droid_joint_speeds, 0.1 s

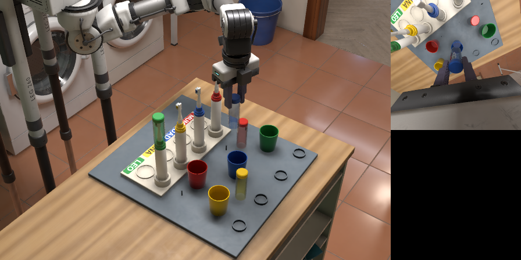R joints -49 105 75 91 74 103 -25, 760 12 263, 1 0 -100, 36 93 0, 29. Torso joints 667. Base. Camera 1347 -955 1151, -45 61 -66, 81 59 -1

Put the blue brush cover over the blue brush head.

[-0.29, 0.20, -0.36, 0.32, -0.35, 0.19, -0.20, 0.77, 0.000, 0.000, 0.000, 0.00]
